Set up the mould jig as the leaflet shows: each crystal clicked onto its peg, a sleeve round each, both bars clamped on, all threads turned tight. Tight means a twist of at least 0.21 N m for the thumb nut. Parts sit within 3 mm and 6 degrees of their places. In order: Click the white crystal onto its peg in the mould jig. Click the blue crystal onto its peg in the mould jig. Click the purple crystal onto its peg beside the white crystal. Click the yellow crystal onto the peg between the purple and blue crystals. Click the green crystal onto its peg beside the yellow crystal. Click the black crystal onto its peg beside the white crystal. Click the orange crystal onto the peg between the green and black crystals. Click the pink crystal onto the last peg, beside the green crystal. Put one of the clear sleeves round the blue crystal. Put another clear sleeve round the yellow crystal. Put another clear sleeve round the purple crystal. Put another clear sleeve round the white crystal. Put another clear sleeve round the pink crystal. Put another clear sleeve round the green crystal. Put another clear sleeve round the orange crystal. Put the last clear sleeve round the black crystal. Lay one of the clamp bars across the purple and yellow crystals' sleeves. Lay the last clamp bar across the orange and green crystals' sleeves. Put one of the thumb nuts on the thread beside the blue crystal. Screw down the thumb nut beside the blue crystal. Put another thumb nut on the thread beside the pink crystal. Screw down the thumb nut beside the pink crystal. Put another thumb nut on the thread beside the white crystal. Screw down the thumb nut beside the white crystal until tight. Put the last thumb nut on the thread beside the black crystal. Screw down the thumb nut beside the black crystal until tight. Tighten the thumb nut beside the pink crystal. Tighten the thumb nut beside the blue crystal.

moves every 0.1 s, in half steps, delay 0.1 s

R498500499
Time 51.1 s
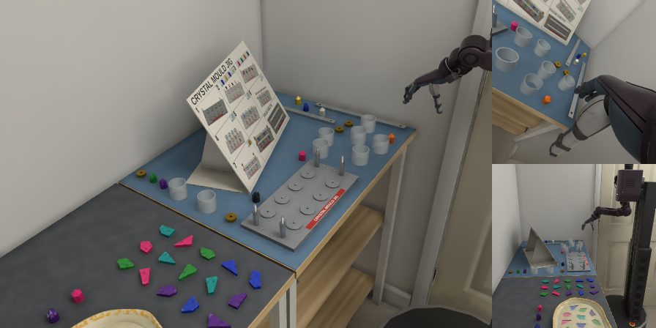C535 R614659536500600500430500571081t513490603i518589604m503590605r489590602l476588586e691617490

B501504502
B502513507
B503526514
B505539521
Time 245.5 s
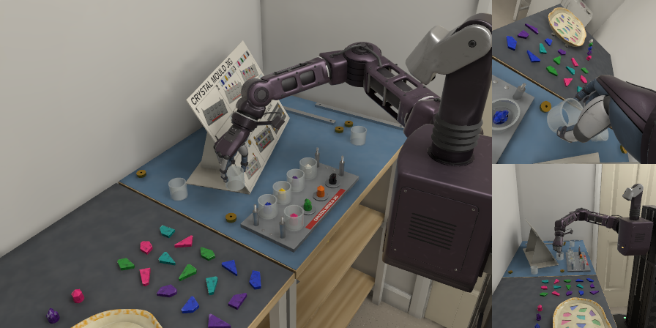C535 R484664472499600500428499431028t513511604i513565605m505537553r492534548l482535543e563613507

R589500483499464497500e556508517
R589500483501464498500e555506514
R589500483501462498500e554506511
R589500483499462497500e555506509
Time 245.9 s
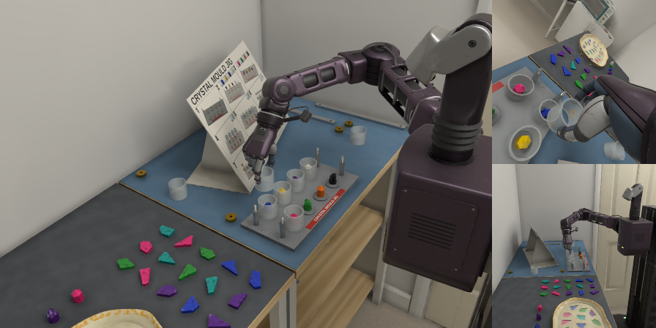C535 R502664469499600500448500414028t513511604i513565605m505537553r491535547l482535543e575615510

R589500483499462497500
R584504483498464499500
R567522487501472498500
R544542491501480498500
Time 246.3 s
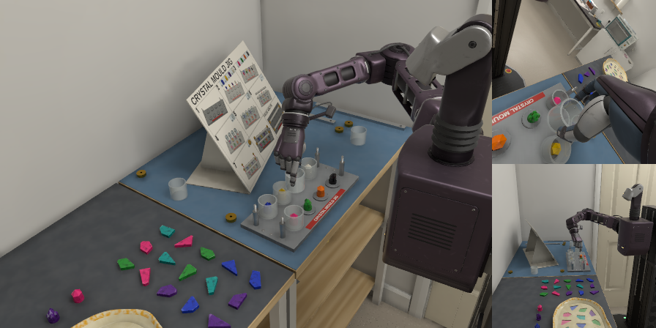C535 R520664466499600500473499404028t513511604i513565605m505537553r491535547l482535542e586617512

R523554493
R508550497
R501532498
hold
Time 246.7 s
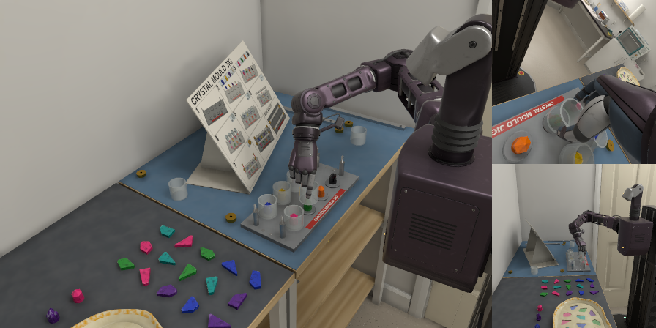C535 R526673465500600500482500402028t513511604i513565605m505537553r491535547l482535542e588622512

hold
hold
R500508496
R498520495
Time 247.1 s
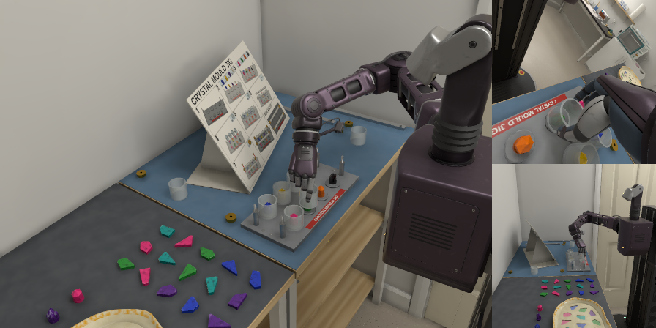C535 R526675465500600500481500402028t513511604i513565605m505537553r491535547l482535542e588622512

R498524495
R497520497
R499516497
R499512497
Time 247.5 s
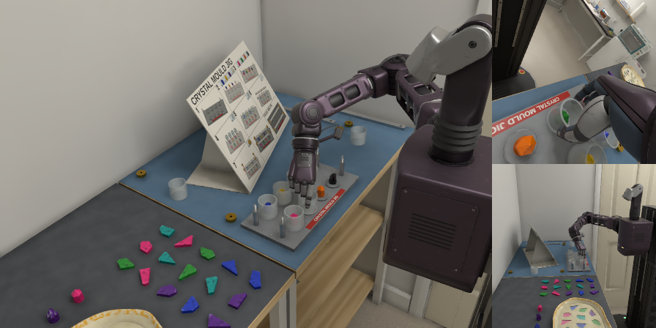C535 R526680464500600500482500402028t513511604i513565605m505537553r491535547l482535542e587624512

hold
hold
R501500498t502510499r500501500
hold
hold
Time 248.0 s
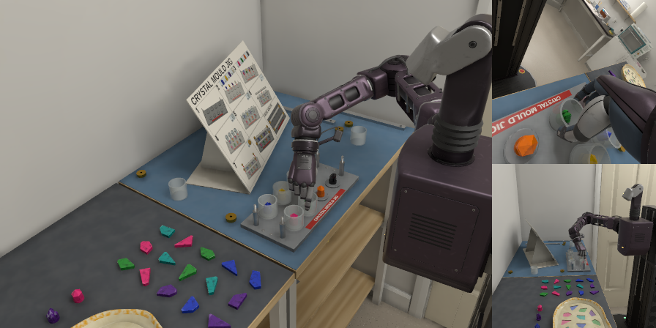C535 R526681464500600500481500402028t513511604i513565605m505537553r491535547l482535542e587625512

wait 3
R500502500
hold
hold
R501500498
Rt500507500i500493499
Rt500502500i500498500
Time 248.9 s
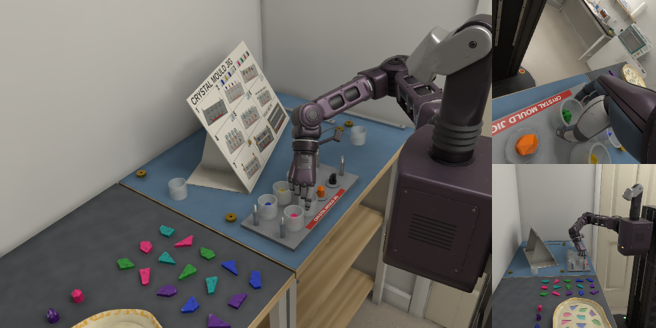C535 R526681465500600500481500402029t514510605i512566605m505537553r491536547l482535542e587625512

Rt500499500i500501500
Rt500497500i500503500
Rt500495500i500505500
hold
Rt500498500i501504500m500499503r500499502l500499502
Rt499500500i500502500m500500505r500499503
Rm500499506r500497504l501498505
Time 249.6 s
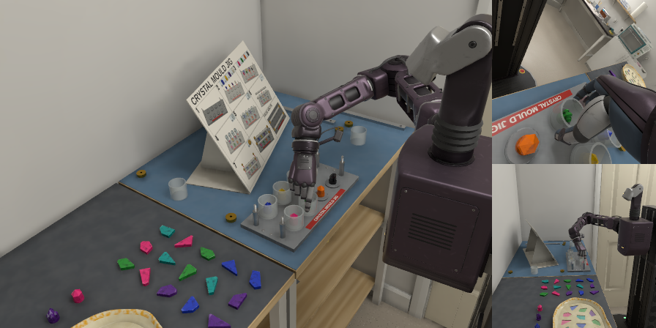C535 R526681465500600500481500402036t514506604i513571605m505537554r491536547l482535543e587625512

Rm500500505r500499505l500500503
R499494497m500500504l500500502
R499478497500506500500m500500503r500500503l500500501e507484499
R497460497500514500500t500498500i500502500l500500501
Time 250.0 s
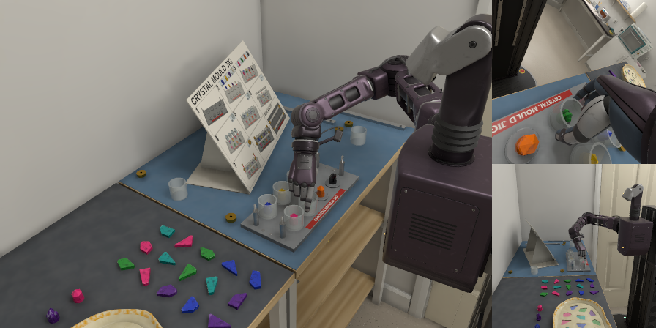C535 R526681465500600500481500402036t513506604i513572605m505536560r492534553l481534547e587625512

R491454496500524500500r500500502
R484460497500532500500i500502500l500500501
R476468496500538500500l501500501
R468472494500540500500l501499502
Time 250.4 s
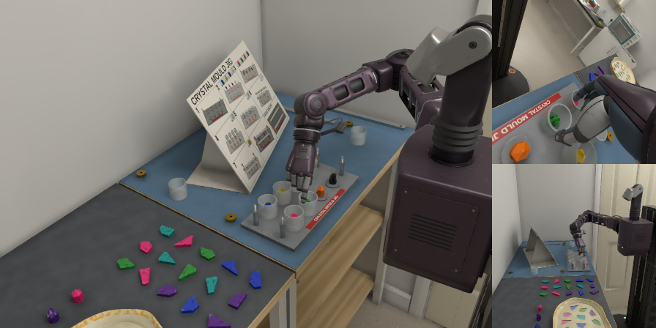C535 R524673464500600500466500406038t513505605i512574605m505536562r492534555l481534548e590621512

R464480493500538500500
R461484494500538500500
R459490493500538500500
R459492495499538502500e477482496
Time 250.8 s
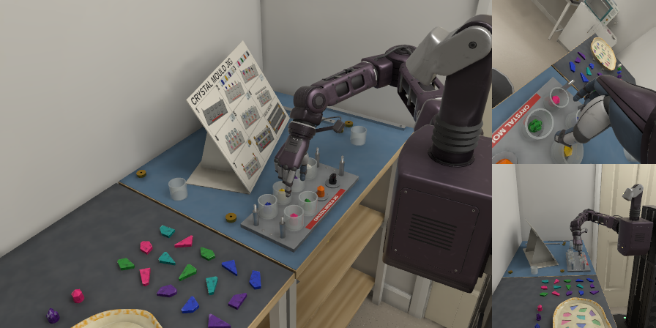C535 R517668464500600500441500419039t513504604i512574605m505536562r492534555l482533550e588618512

R457496494499538502500e476476496
R459498495502538501500e475484497
R459498495502538501500e469488495
R458498496500538500500e468486494
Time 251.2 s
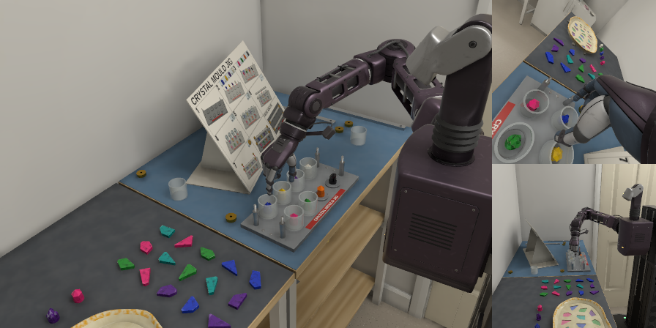C535 R508667463500600500422500438039t513504604i512574605m505536562r492534555l482533550e582614511

R457500498500538500500
R457500498500538500500
R459498499502540501500
R458498501502540501500
